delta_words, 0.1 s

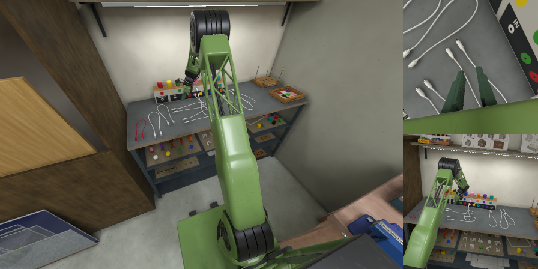R -155 568 964, -38 93 0, -5 -2 100, 24. Base. Camera 648, 0 71 71, 100 0 0

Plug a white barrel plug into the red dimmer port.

R left 32 down 19 near 32 tipnear 1 ccw 16 tipleft 4 B500500500
